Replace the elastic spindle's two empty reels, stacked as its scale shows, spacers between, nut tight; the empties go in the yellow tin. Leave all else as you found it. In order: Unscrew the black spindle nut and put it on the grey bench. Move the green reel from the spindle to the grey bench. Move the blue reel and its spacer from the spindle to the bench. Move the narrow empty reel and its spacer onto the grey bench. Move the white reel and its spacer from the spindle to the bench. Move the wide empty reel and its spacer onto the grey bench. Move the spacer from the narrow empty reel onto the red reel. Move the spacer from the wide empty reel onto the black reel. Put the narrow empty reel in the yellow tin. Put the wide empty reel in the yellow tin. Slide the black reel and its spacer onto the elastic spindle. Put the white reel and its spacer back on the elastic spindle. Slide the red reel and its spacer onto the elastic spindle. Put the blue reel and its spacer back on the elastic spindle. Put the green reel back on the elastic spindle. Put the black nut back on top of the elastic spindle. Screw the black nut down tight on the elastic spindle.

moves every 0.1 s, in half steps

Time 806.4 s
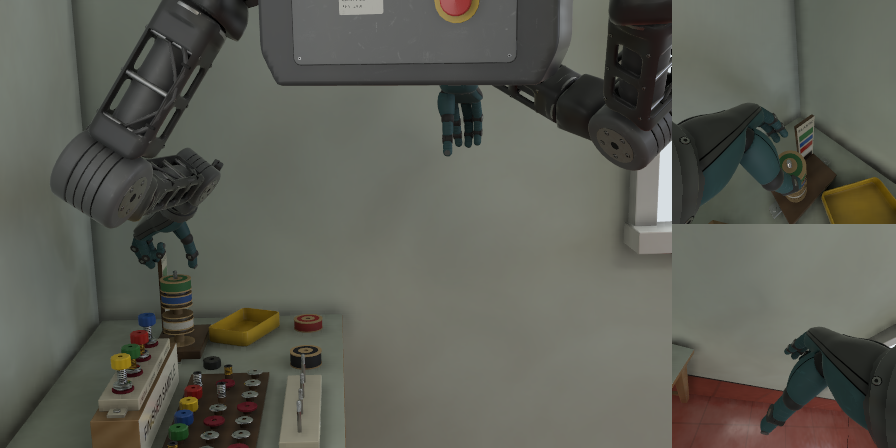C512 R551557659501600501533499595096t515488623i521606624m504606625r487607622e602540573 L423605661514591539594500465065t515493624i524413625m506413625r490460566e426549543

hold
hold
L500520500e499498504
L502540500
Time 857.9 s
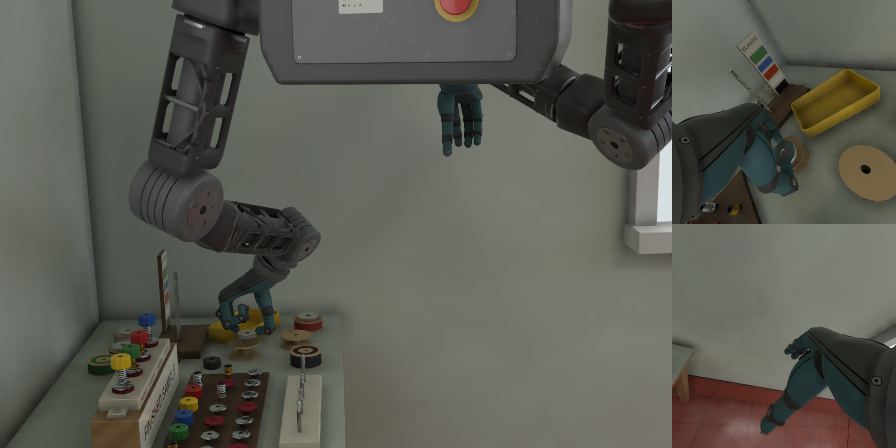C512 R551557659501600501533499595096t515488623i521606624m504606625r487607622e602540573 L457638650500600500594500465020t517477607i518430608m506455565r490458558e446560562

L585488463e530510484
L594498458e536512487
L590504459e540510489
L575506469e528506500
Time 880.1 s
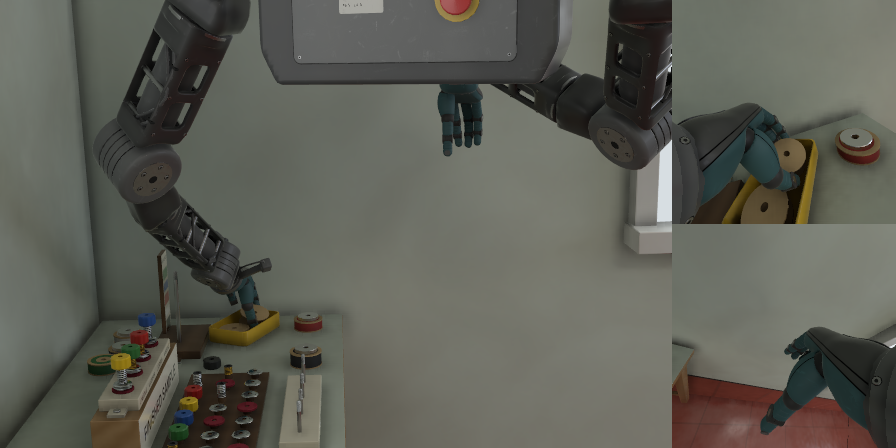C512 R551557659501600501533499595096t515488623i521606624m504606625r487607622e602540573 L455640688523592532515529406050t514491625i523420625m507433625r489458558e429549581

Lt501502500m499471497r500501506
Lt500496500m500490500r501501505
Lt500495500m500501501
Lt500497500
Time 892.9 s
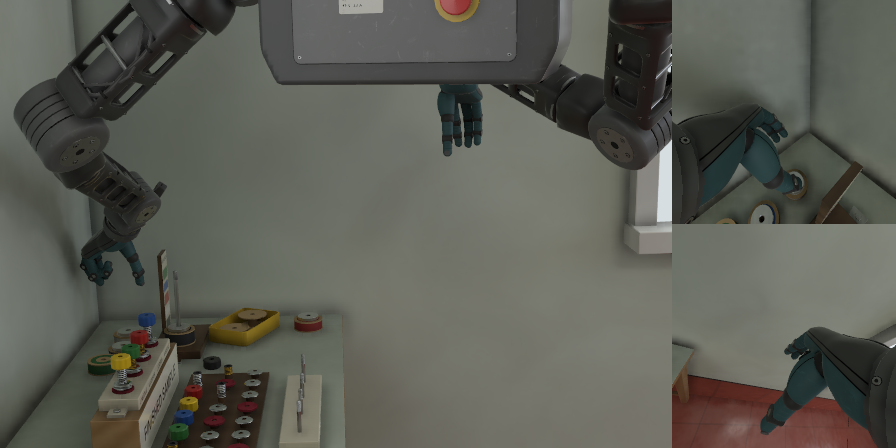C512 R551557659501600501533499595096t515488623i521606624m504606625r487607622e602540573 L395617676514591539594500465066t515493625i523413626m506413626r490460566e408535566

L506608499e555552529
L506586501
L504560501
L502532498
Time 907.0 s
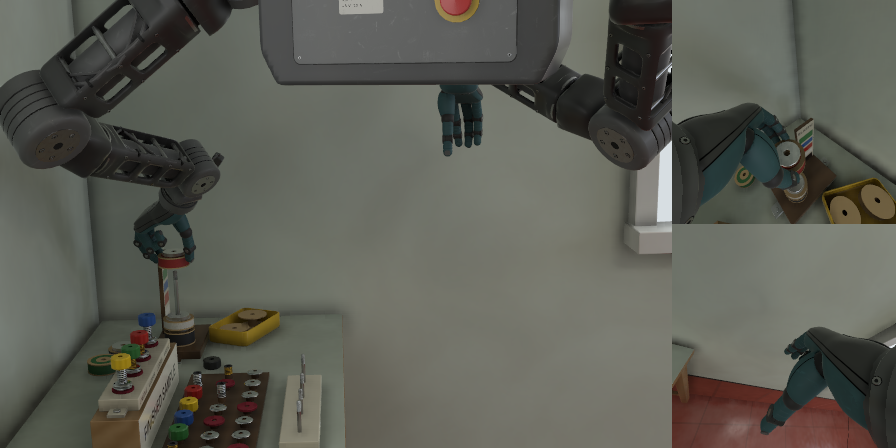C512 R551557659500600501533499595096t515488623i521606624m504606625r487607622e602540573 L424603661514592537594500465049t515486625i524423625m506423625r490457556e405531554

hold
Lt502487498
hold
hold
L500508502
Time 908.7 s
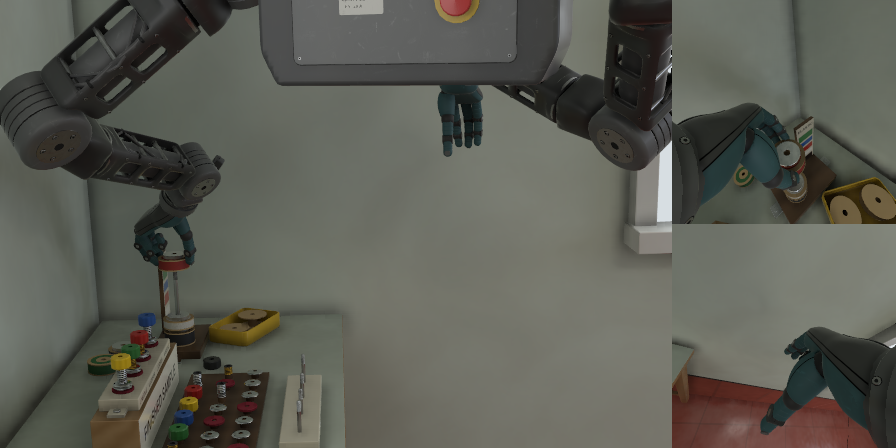C512 R551557659501600501533499595096t515488623i521606624m504606625r487607622e602540573 L424604661514592537594500465049t515486624i524423625m506423625r490457556e405532555

hold
hold
L498506500
L498510500
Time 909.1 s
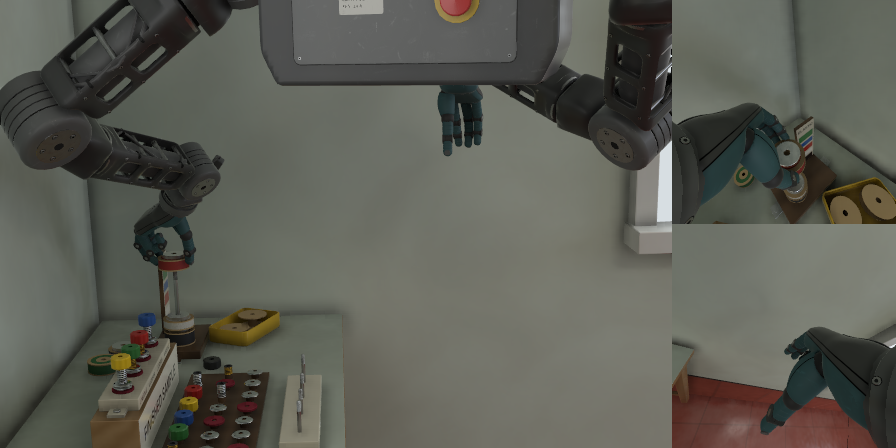C512 R551557659501600501533499595096t515488623i521606624m504606625r487607622e602540573 L423604661514592537594500465049t515486624i524423625m506423625r490457556e405532555

L500514500
L500514502
L500510500
L500508498
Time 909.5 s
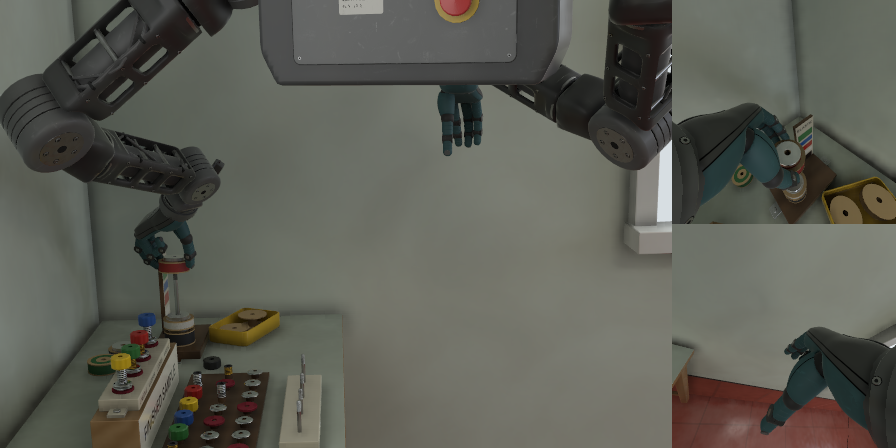C512 R551557659501600501533499595096t515488623i521606624m504606625r487607622e602540573 L423606662514592538594500465049t515487624i524423625m506423625r490457556e406533555

hold
hold
L500494498498498500500
L500484498
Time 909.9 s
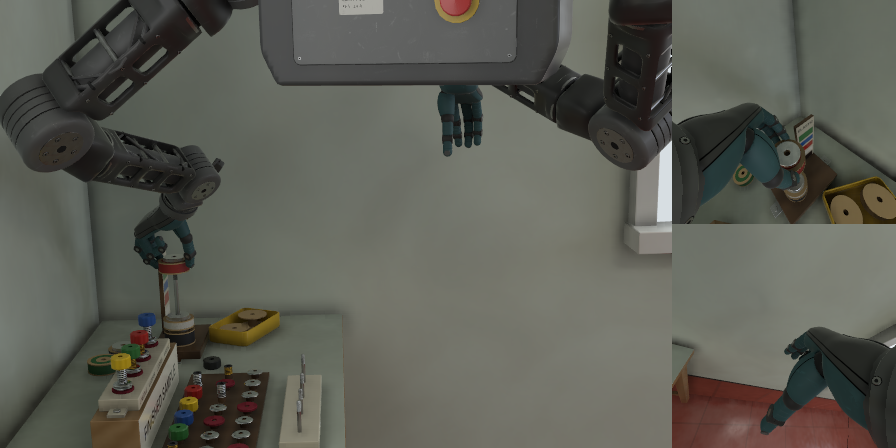C512 R551557659501600501533499595096t515488623i521606624m504606625r487607622e602540573 L424605661514592537594500465049t515486624i524423625m506423625r490457556e406533555

L500484500500500500500t501487498
hold
hold
hold
hold
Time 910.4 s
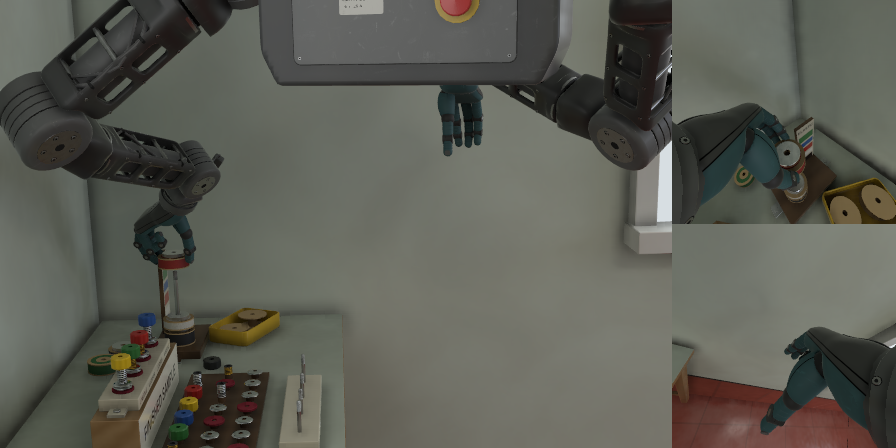C512 R551557659501600501533499595096t515488623i521606624m504606625r487607622e602540573 L424603661514592537594500465049t515486624i524423625m506423625r490457556e405532555

L500506500
L500514500
L502516500e503502504
L502514500
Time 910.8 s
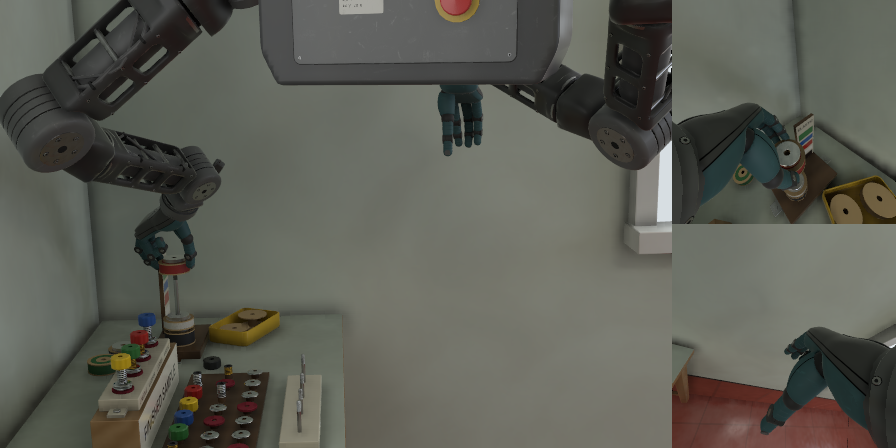C512 R551557659501600501533499595096t515488623i521606624m504606625r487607622e602540573 L424606661514592537594500465049t515486624i524423625m506423625r490457556e406533555

L500508502
Lt502487499
hold
hold
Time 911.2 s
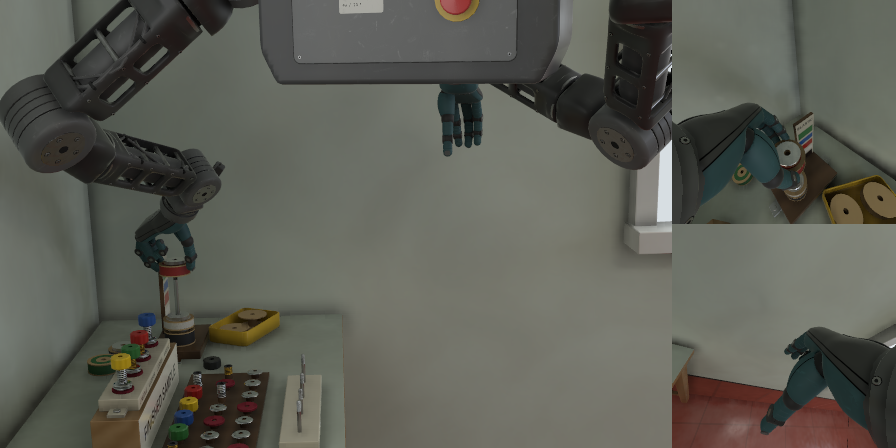C512 R551557659501600501533499595096t515488623i521606624m504606625r487607622e602540573 L424607661514592537594500465049t515487624i524423625m506423625r490457556e406533555

L500518500
L500532500
L500528500
L500514502
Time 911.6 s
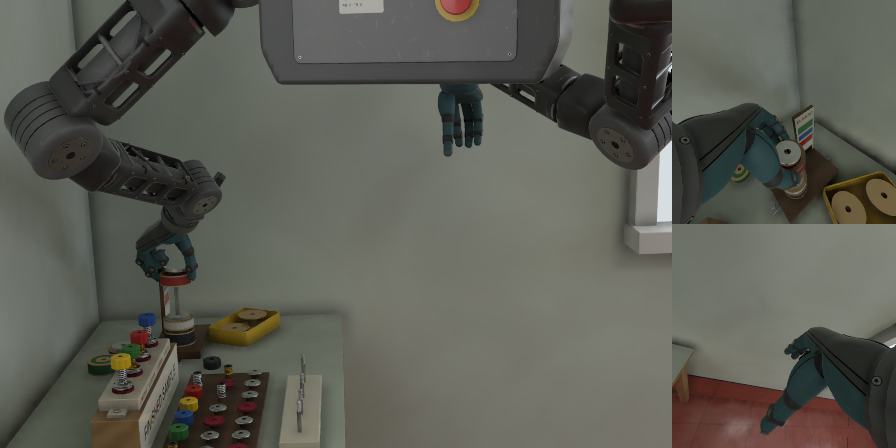C512 R551557659501600501533499595096t515488623i521606624m504606625r487607622e602540573 L424611661514592537594500465049t516487624i524423625m506423625r490457556e408535555

hold
hold
hold
L500488500
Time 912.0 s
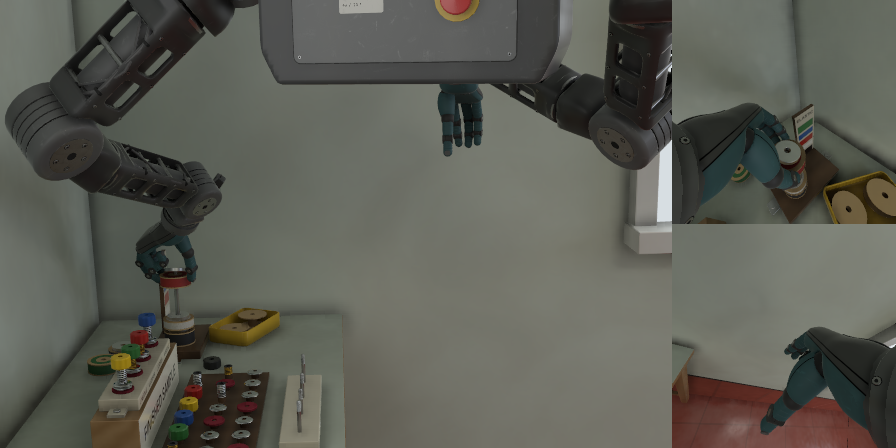C512 R551557659501600501533499595096t515488623i521606624m504606625r487607622e602540573 L424612661514592537594500465049t516487624i524423625m506423625r490457556e408535555

L500476500
L500462502e482480502
L500456502
L498468502
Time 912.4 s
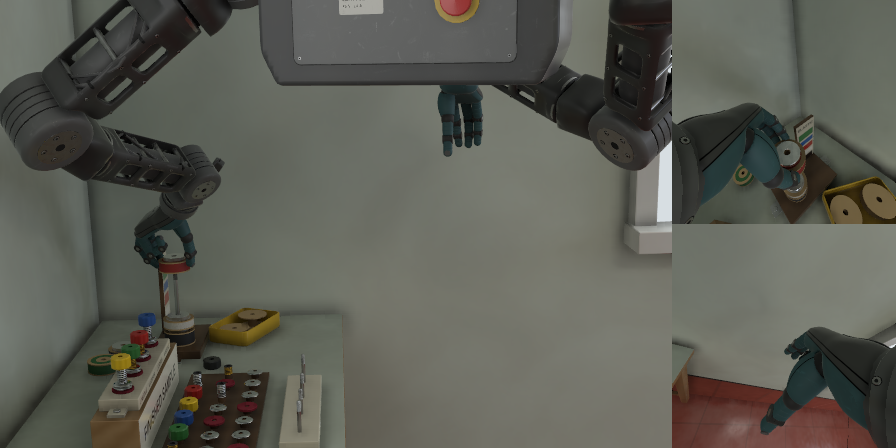C512 R551557659500600501533499595096t515488623i521606624m504606625r487607622e602540573 L424604661514592537594500465049t516487624i524423625m506423625r490457556e405532555

L500488500
hold
hold
L500506500
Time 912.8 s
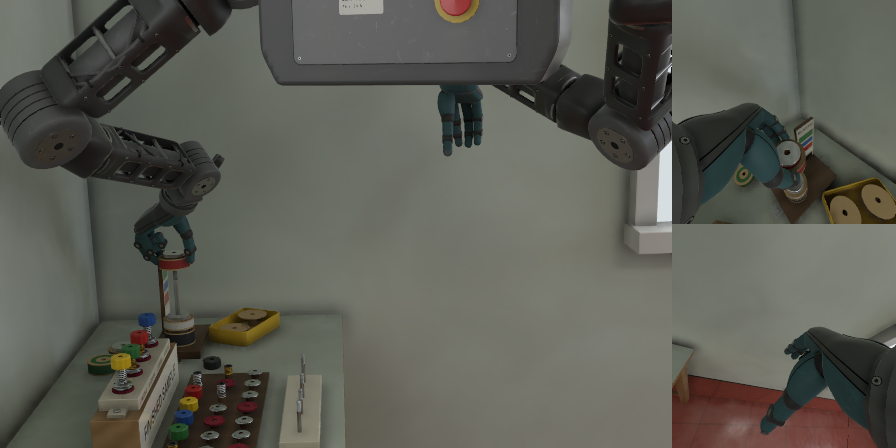C512 R551557659501600501533499595096t515488623i521606624m504606625r487607622e602540573 L424603661514592537594500465049t516487624i524423625m506423625r490457556e405531555

L500512498
L500516498
L498516500
hold
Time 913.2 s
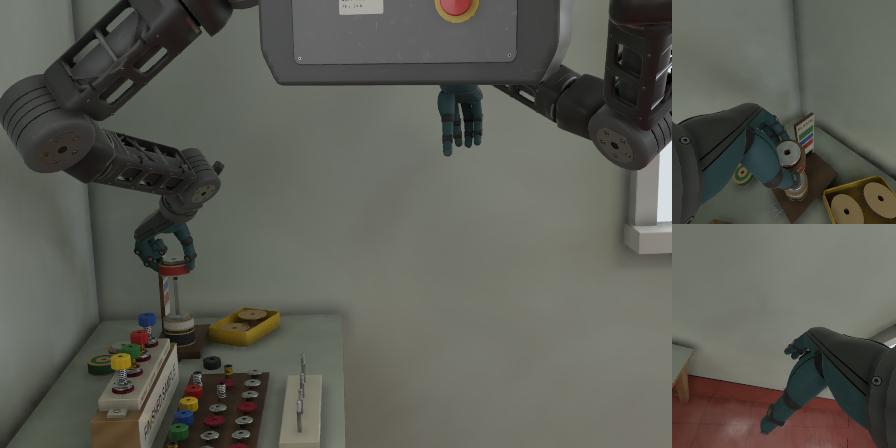C512 R551557659501600501533499595096t515488623i521606624m504606625r487607622e602540573 L423607661514592537594500465049t516487624i524423625m506423625r490457556e406533555

hold
L500500500
hold
L500502500
L500516500t500487498
L500530500
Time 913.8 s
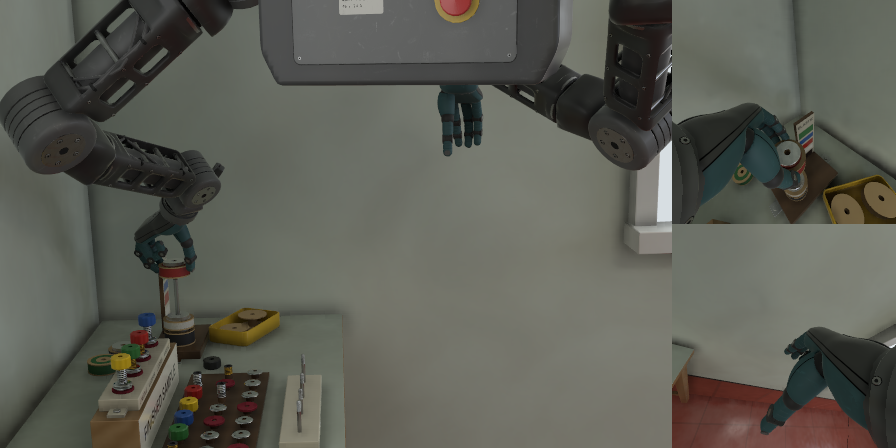C512 R551557659501600501533499595096t515488623i521606624m504606625r487607622e602540573 L423608661514592537594500465049t516487624i524423625m506423625r490457556e407534555

L500528500
L500514500
L500506500e499498506
hold
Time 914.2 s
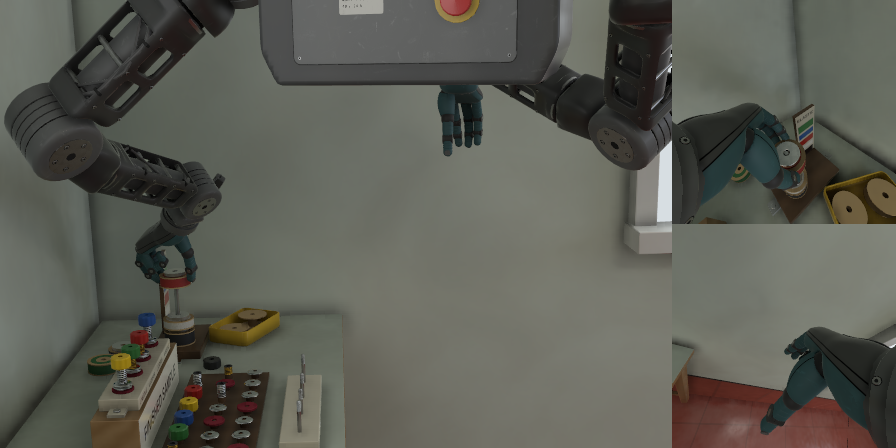C512 R551557659501600501533499595096t515488623i521606624m504606625r487607622e602540573 L423612661514592537594500465049t516487624i524423625m506423625r490457556e408535555

hold
hold
L500520500
L500540500
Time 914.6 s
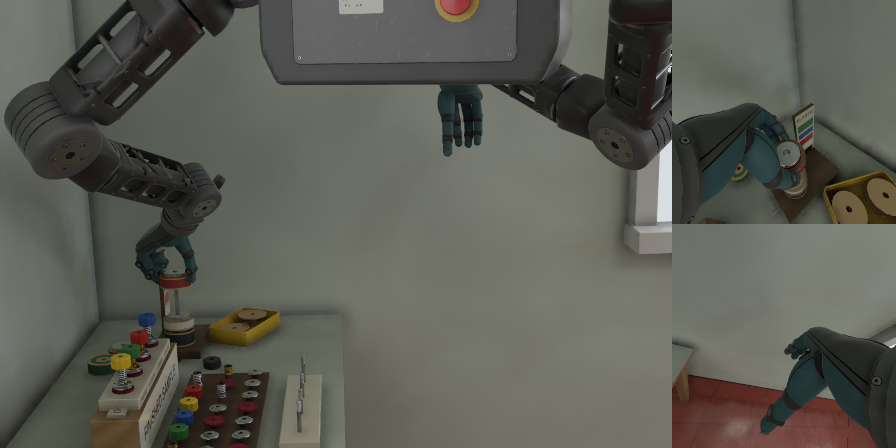C512 R551557659501600501533499595096t515488623i521606624m504606625r487607622e602540573 L423613661514592537594500465049t515487624i524423625m506423625r490457556e408536556

L502556500
L502554500
L502546498
L500534500t500490499i500505499m500504499e511510507
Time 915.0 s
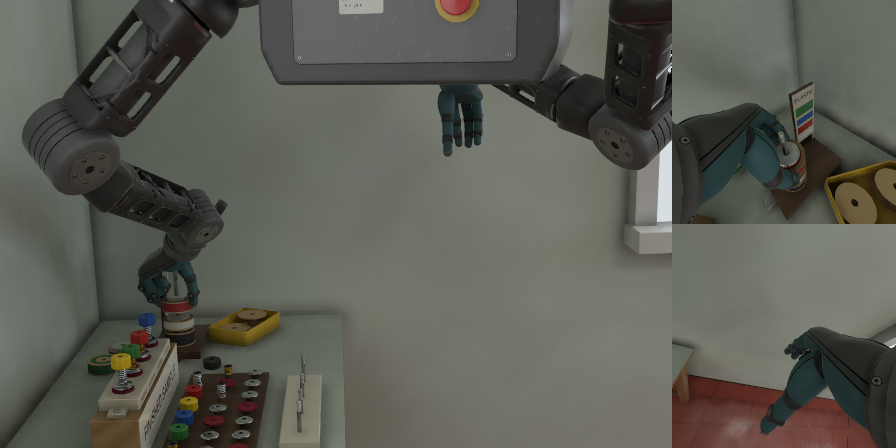C512 R551557659501600501533499595096t515488623i521606624m504606625r487607622e602540573 L424623661514592537594500465049t515487624i524423625m506423625r490457556e414541557

L500518500t500497500i500502500m500501500
Lt500501500i500499500m500499500
Lt500503500i500496500m500496500
Lt500505500i500494500m500495500
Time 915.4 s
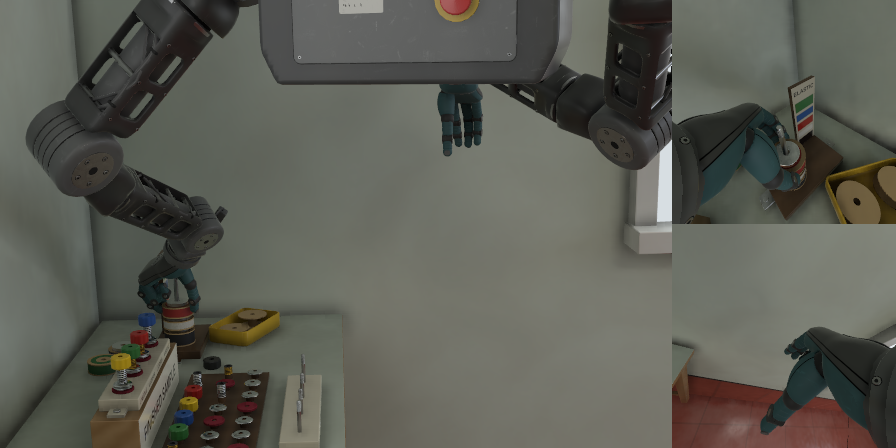C512 R551557659501600501533499595096t515488623i521606624m504606625r487607622e602540573 L423626661514592537594500465053t515489624i524421625m506421625r490457556e414541557

Lt500506500i500492500m500492500r500502504
Lt500503500m500494500r500503506
Li500497500m500497500r500502508
Lt500499500
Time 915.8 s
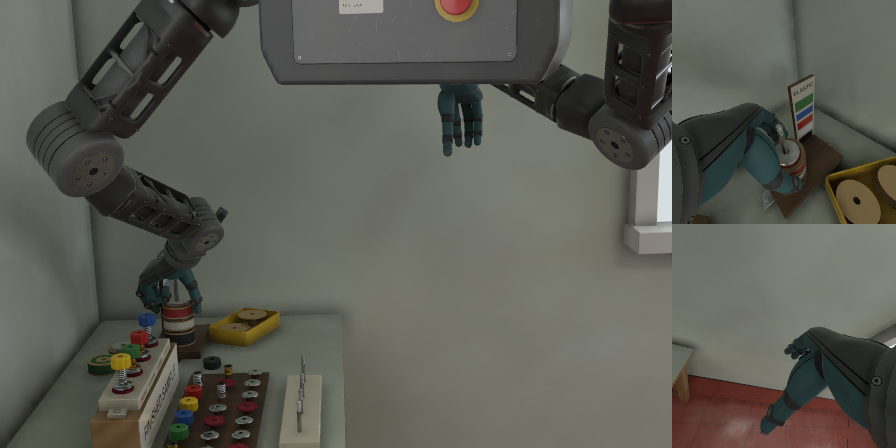C512 R551557659501600501533499595096t515488623i521606624m504606625r487607622e602540573 L424627661514592537594500465065t515493624i524414625m506414625r490460562e414541557

L500500500r500500504
hold
hold
L500470500t500501500i500499500m500499500
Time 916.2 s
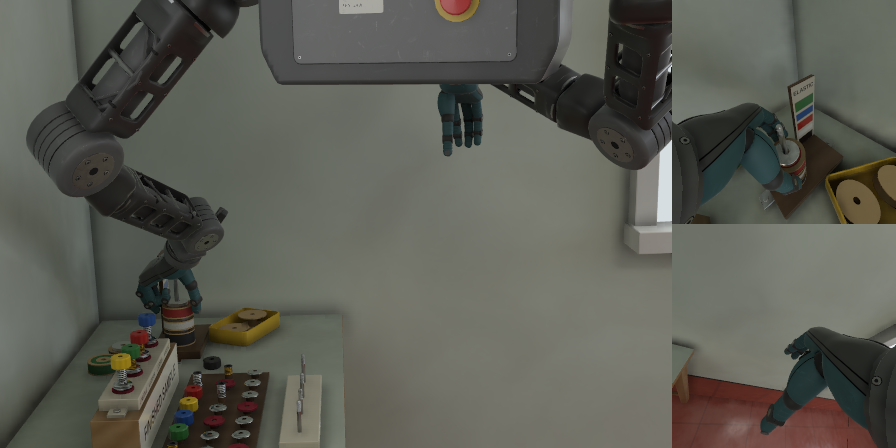C512 R551557659501600501533499595096t515488623i521606624m504606625r487607622e602540573 L424627661514592537594500465064t515492624i524414625m506414625r490460566e414541557

L492442499500502500500
L462440495500512500500
L435462490500522500500
L423502486502532498500e449434491
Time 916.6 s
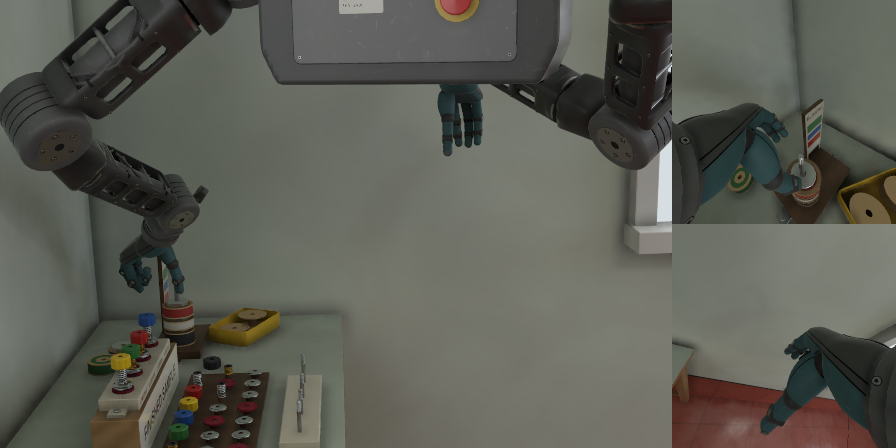C512 R551557659500600501533499595096t515488623i521606624m504606625r487607622e602540573 L417616660517592536591500458065t515493624i524413625m506413625r490460566e406532554

L423542486502538498500
L427572487502538498500
L435582488502536498500
L455574490502524498500
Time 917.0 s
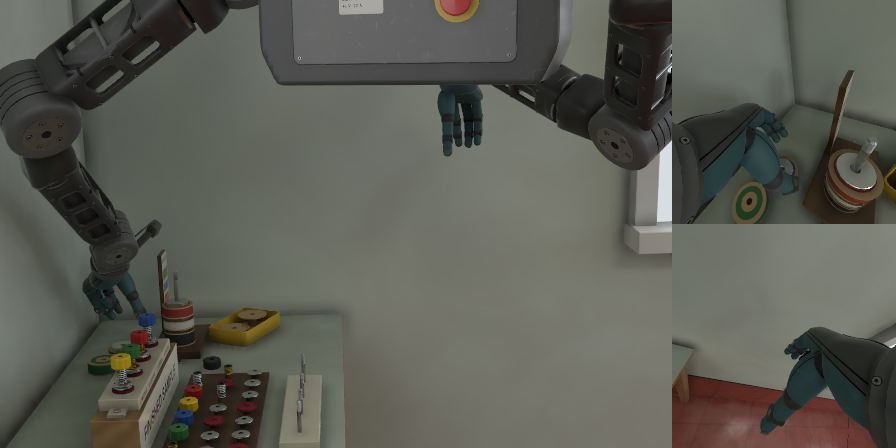C512 R551557659501600501533499595096t515488623i521606624m504606625r487607622e602540573 L401631657528591531574500433065t515493624i524413625m506413625r490460566e403528556

L472558494500512500500
L490534497
hold
hold
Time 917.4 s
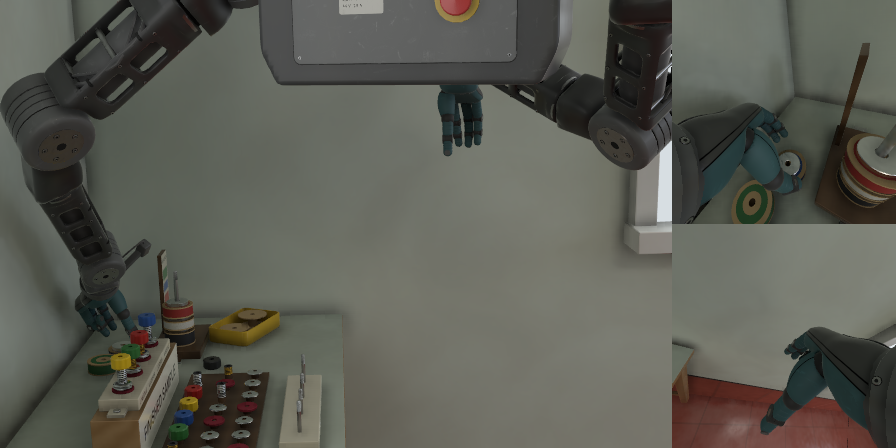C512 R551557659501600501533499595096t515488623i521606624m504606625r487607622e602540573 L398636656529591530573500431065t515493624i524413625m506413625r490460566e406532558

hold
L500500500
hold
L500508500
L502524500
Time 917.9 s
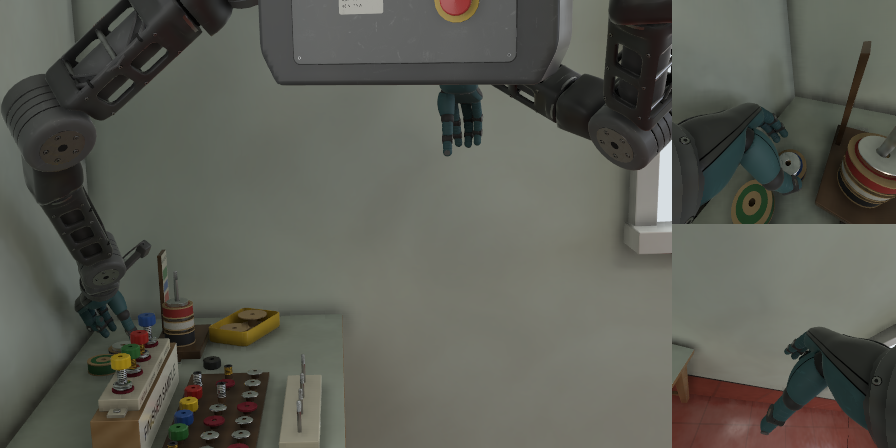C512 R551557659501600501533499595096t515488623i521606624m504606625r487607622e602540573 L398638656528591530573500431065t515493624i524413625m506413625r490460566e406533558

L504534499
L504532499
L502522500
hold
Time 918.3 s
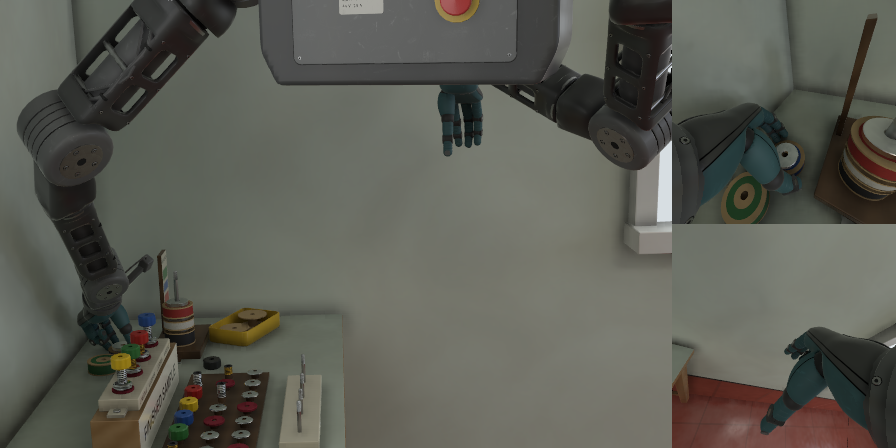C512 R551557659501600501533499595096t515488623i521606624m504606625r487607622e602540573 L399643656529591530573500431065t515493624i524413625m506413625r490460566e411538559

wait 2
Lt500494500i500505500m500505500
hold
Lt500494500i500505500m500505500
Lt500495500i500505500m500505500
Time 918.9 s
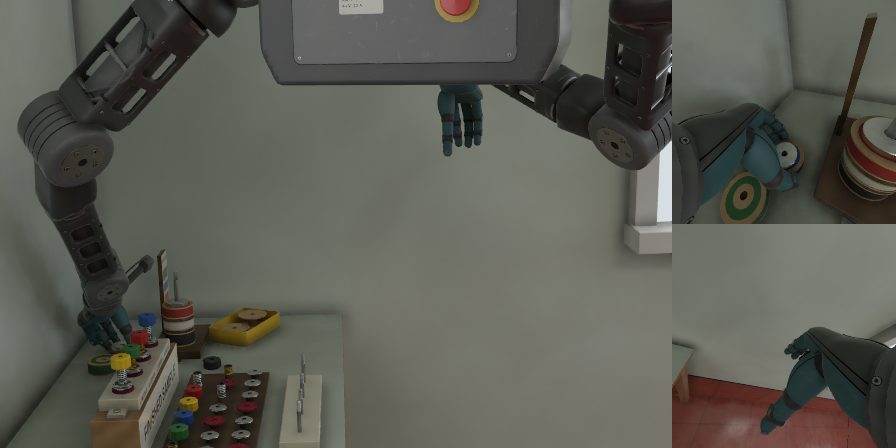C512 R551557659501600501533499595096t515488623i521606624m504606625r487607622e602540573 L399643656528591530573500431055t515488624i524418625m506418625r490460566e411538559

Lt500496500i500505500m500505500
Lt500501500i500505500m500502500
Lt500499500i500501500
Lt500494500i499501500m500502500
Lt500488499i499503500m500504499r500500497
Lt501487499i499505500m500505499
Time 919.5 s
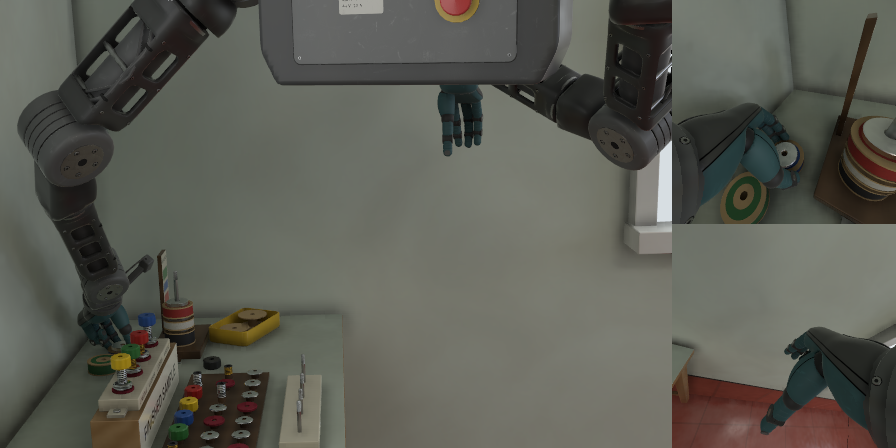C512 R551557659501600501533499595096t515488623i521606624m504606625r487607622e602540573 L399643656528591530573500431050t515486624i524421626m506420625r490460564e411538559

L500488500r500500497
L498464500t501488499i500507499m500507499r500500497
L498436502500496500500e458450484
L502412500500488500500r500500497e450436479
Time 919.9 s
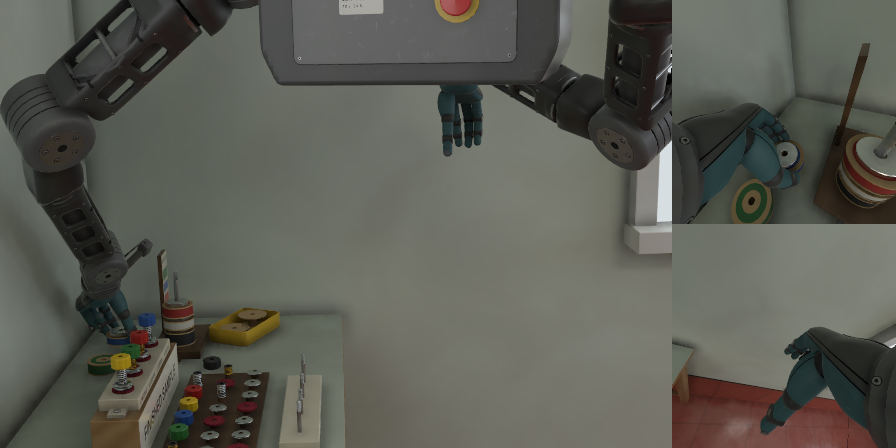C512 R551557659500600501533499595096t515488623i521606624m504606625r487607622e602540573 L399634656528591531574500433049t515486625i524422626m506421625r490460561e406533557

L512400502500478500500e454434478
L520396503500472500500r500499497e464442479
L533400508500468500500e478460483
L547404510500468500500e489480489
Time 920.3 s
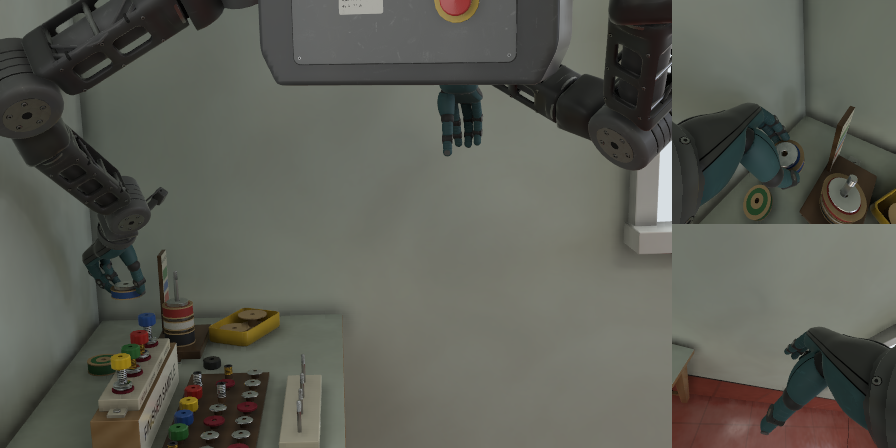C512 R551557659500600501533499595096t515488623i521606624m504606625r487607622e602540573 L404613657521591536586500450049t515486625i524422625m506421625r490459557e399521553

L565420514500470500500r500499499e502504500
L583444517500472500500e514528514
L584470519500480500500e523540523
L569494515r500499499e523536523
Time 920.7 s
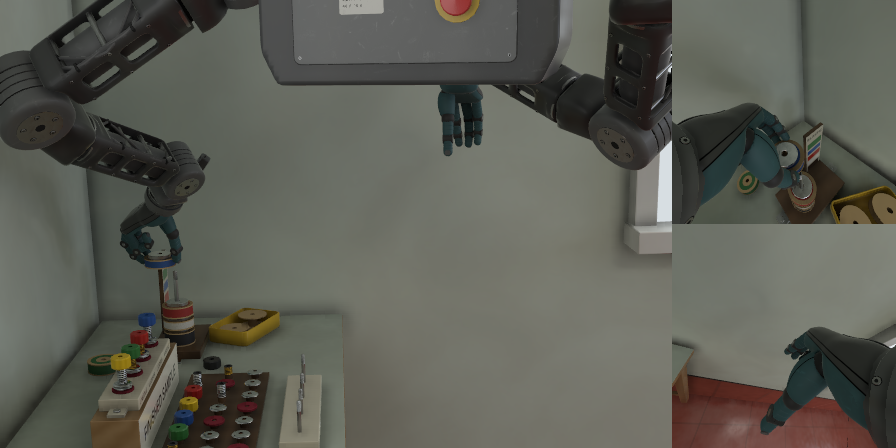C512 R551557659501600501533499595096t515488623i521606624m504606625r487607622e602540573 L418603660515591539593500464049t515486625i524422625m506421625r490458557e401525555

L541506509e514522516
L518506504
hold
L500500500
hold
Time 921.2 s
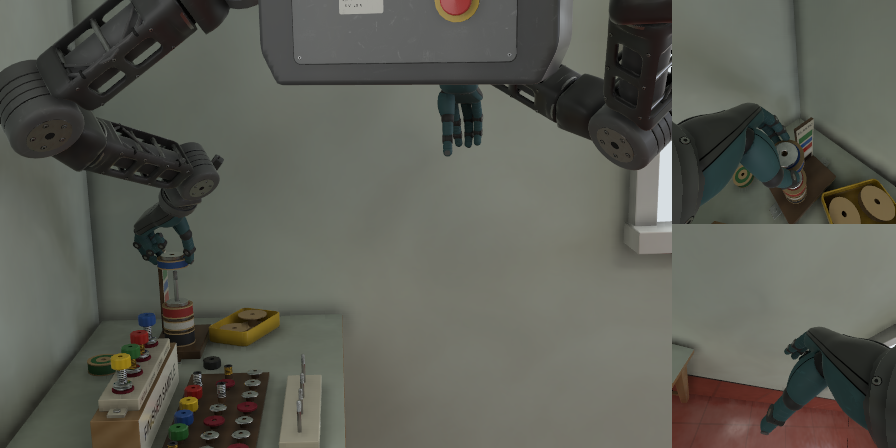C512 R551557659501600501533499595096t515488623i521606624m504606625r487607622e602540573 L424603661514591539594500465049t515486625i524422625m506421625r490457556e403528557

L502504500
L504510502498500500500
L504516502
L500518500498500500500
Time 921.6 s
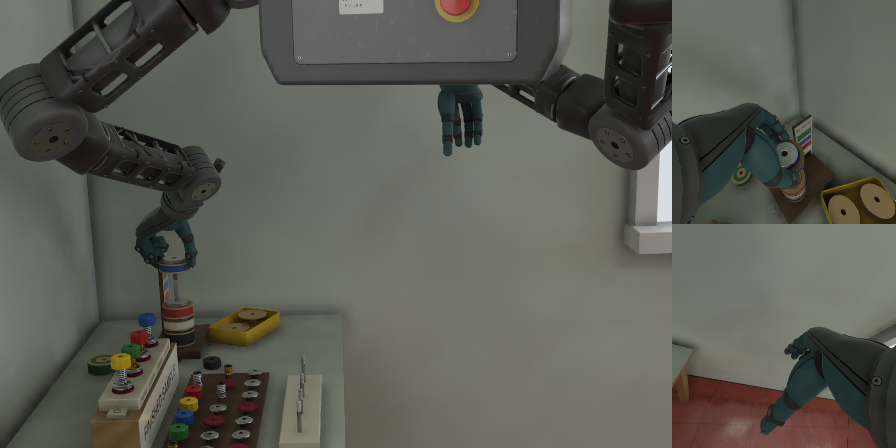C512 R551557659501600501533499595096t515488623i521606624m504606625r487607622e602540573 L424606662514591538594500465049t515486625i524422625m506421625r490457556e404529558

L500516498
hold
hold
hold
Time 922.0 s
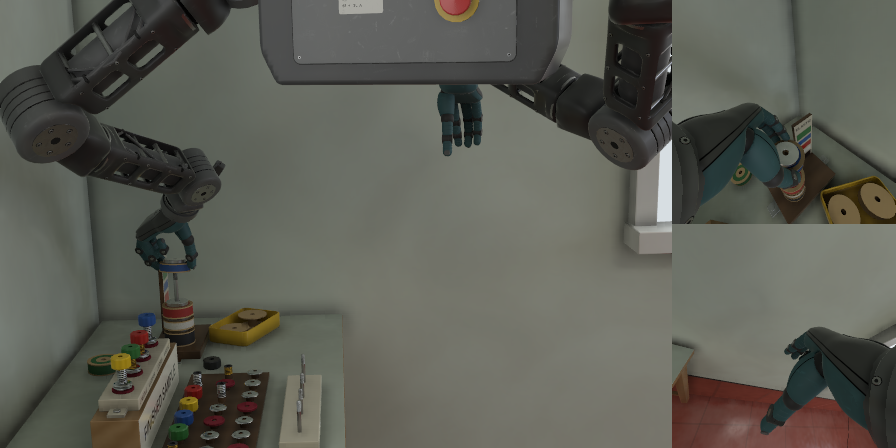C512 R551557659501600501533499595096t515488623i521606624m504606625r487607622e602540573 L424606662515591538594499465049t517486625i524422625m506421625r490457556e404530558

L501494496
L499484496
L500486500t499487498r500499500
L500492502
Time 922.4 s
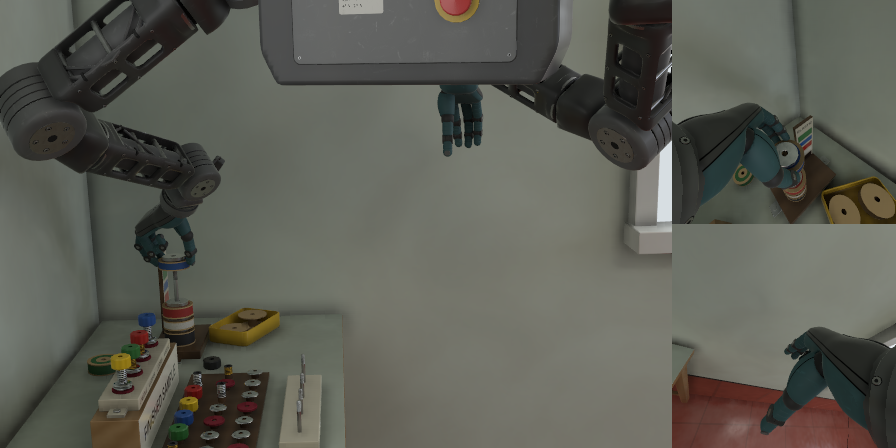C512 R551557659501600501533499595096t515488623i521606624m504606625r487607622e602540573 L424604662514592537594499465049t515486625i524422625m506421625r490457556e403529557

hold
hold
L498506500
L498510500e499500504
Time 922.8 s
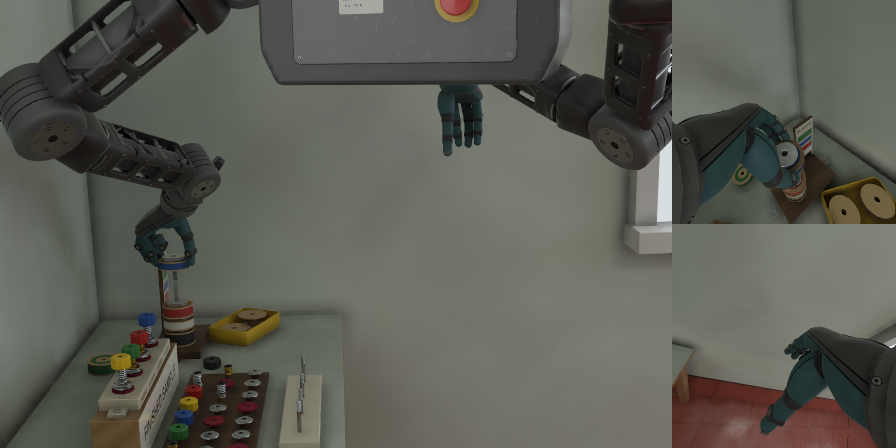C512 R551557659501600501533499595096t515488623i521606624m504606625r487607622e602540573 L424604662514592537594499465049t515486624i524422625m506421626r490457556e403529557

L500514500e501502504
L500514500e504504502
hold
L500508498
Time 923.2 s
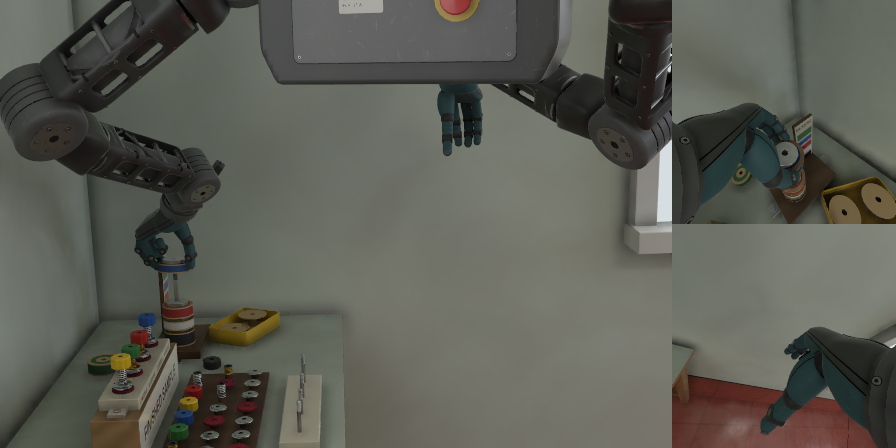C512 R551557659501600501533499595096t515488623i521606624m504606625r487607622e602540573 L424606662514592538594500465049t515486624i524422625m506421625r490457556e404529558

hold
hold
L501494496
L501484496
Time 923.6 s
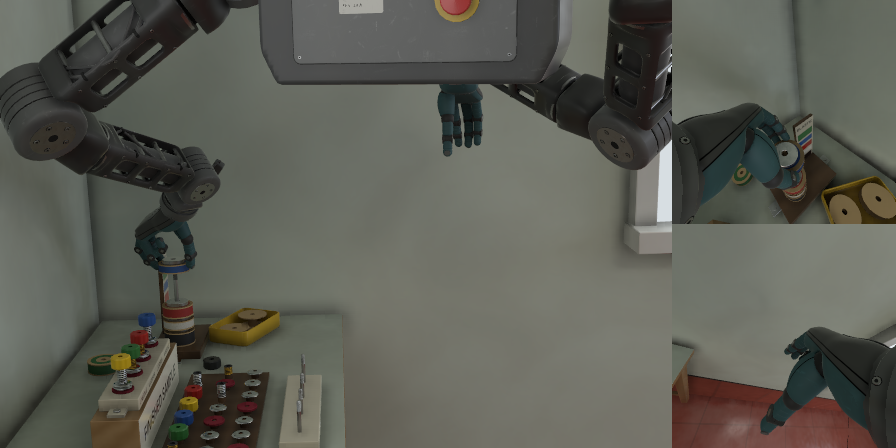C512 R551557659501600501533499595096t515488623i521606624m504606625r487607622e602540573 L424606662515592537594499465049t515486624i524422625m506421625r490457556e403529558

L500486500
L500492502
hold
hold
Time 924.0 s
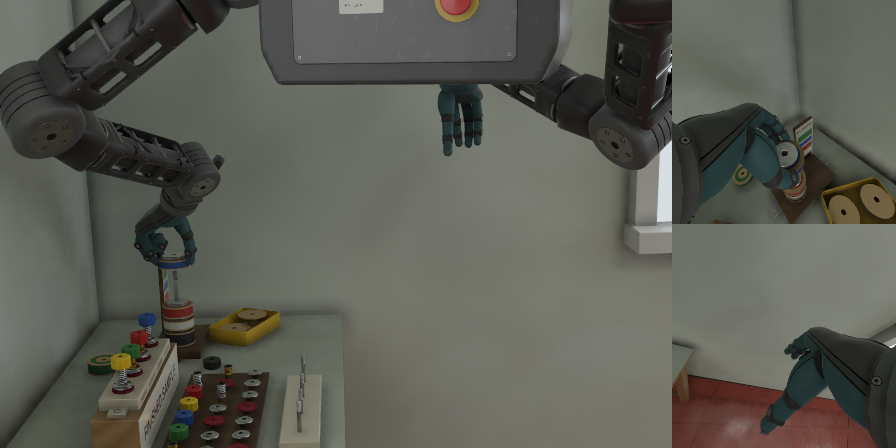C512 R551557659501600501533499595096t515488623i521606624m504606625r487607622e602540573 L424604662515592537594499465049t515486624i524422625m506421625r490457556e403528558

L500504498
L502510498
L502514498
L502514500t502487499
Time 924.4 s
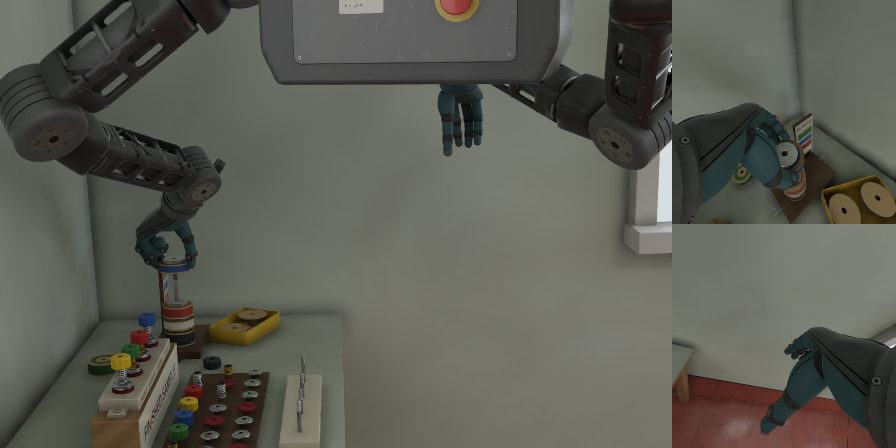C512 R551557659501600501533499595096t515488623i521606624m504606625r487607622e602540573 L424606661514592537594499465049t515486624i524422625m506421625r490457556e404529558

L500510500
hold
hold
hold
L500512500
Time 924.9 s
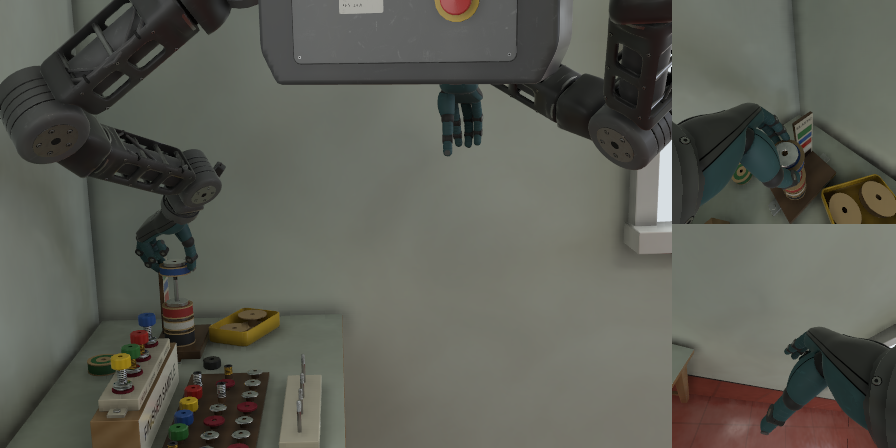C512 R551557659501600501533499595096t515488623i521606624m504606625r487607622e602540573 L424607661515592537594499465049t516486625i524422625m506421625r490457556e404530558

L500524500
L500522500e505508505
L500512500e501502504
L500504500e500500502
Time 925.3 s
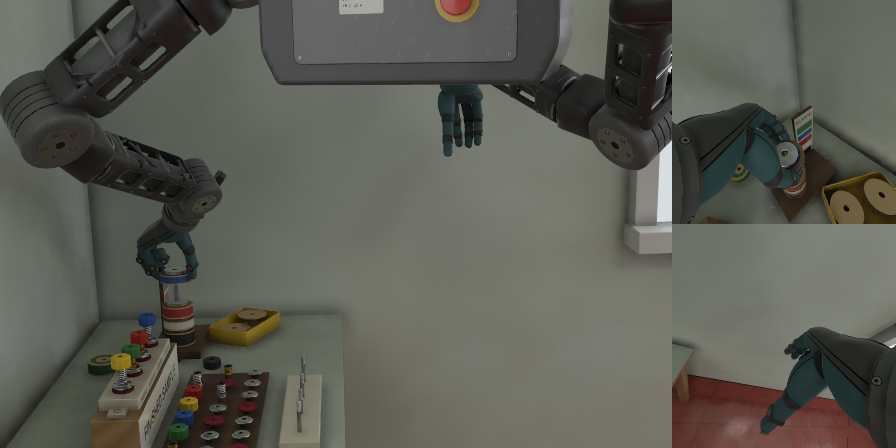C512 R551557659501600501533499595096t515488623i521606624m504606625r487607622e602540573 L424611661514592537594499465049t516486625i524422625m506421625r490457556e405532558

hold
hold
hold
L500522500
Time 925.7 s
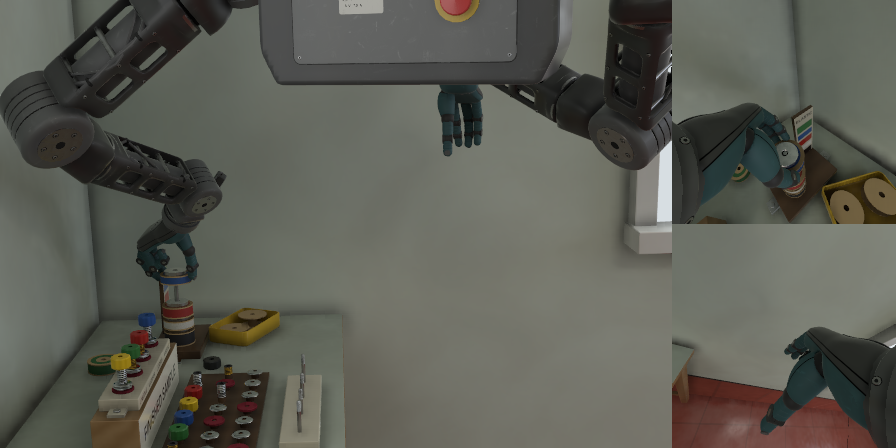C512 R551557659501600501533499595096t515488623i521606624m504606625r487607622e602540573 L424611661514592537594500465049t516486625i524422625m506421625r490457556e405532558

L500542500
L502548500
L502536500t500490499i499504500m500504499
L502520500t500497500i500501500m500501500
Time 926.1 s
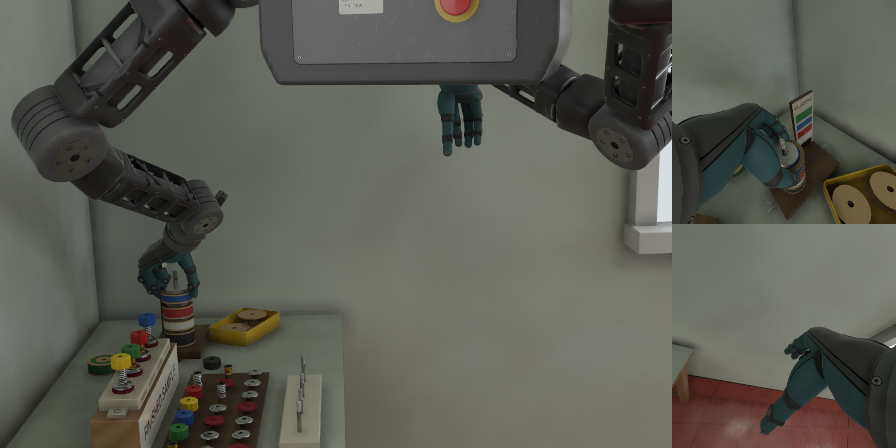C512 R551557659501600501533499595096t515488623i521606624m504606625r487607622e602540573 L424620661514592537594499465050t516486625i524422626m506421625r490457556e409536558

Lt500501500i500499500m500499500
Lt500503500i500497500m500497500
Lt500505500i500495500m500495500
Lt500507500i500493500m500493500r500502504
